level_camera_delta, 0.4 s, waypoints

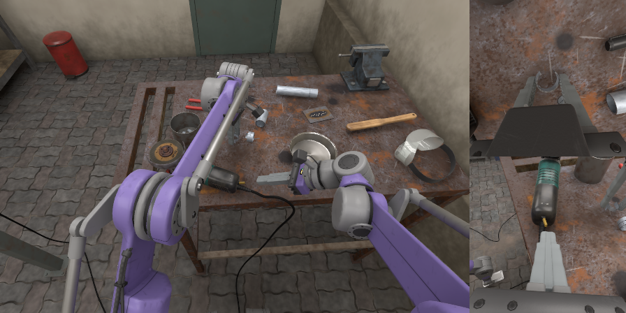R 76 587 353, -75 60 27, 34 0 94, 0. L -2 637 557, 0 100 0, 43 0 90, 36. Camera 665, 0 80 60, 100 0 0

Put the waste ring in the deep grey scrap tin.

R533480571493494478554 L482428502500501501465
